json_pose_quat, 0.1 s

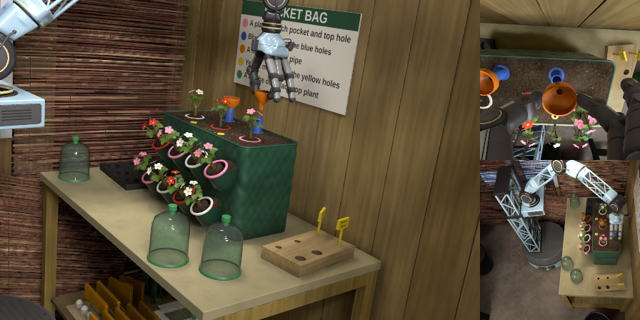R 747 -394 420, 0 0 -100, -11 -99 0, 48, tips 0 -37 176, 30 99 175, 0 34 178, -30 99 175. Camera -541 -1615 682, 68 68 -27, 72 -68 11
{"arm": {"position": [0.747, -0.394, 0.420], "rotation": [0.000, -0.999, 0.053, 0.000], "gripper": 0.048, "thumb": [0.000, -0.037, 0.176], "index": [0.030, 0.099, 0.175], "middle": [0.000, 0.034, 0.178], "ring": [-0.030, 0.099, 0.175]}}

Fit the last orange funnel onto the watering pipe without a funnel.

{"arm": {"position": [0.750, -0.389, 0.412], "gripper": 0.033, "thumb": [0.000, -0.030, 0.174], "middle": [0.000, 0.022, 0.175]}}
